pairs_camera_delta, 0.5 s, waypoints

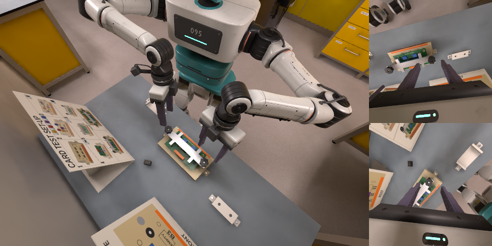R -71 -30 663, -1 64 77, 27 -74 62, 70. L 89 98 596, -12 60 79, 66 64 -39, 70. Base. Camera 754, 1 -47 -88

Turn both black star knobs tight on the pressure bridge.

R: position x=+0 y=-26 z=-17 rotation rx=-6.4 ry=-2.9 rz=-5.3 | L: position x=+8 y=-24 z=-19 rotation rx=-5.6 ry=-5.9 rz=-3.2
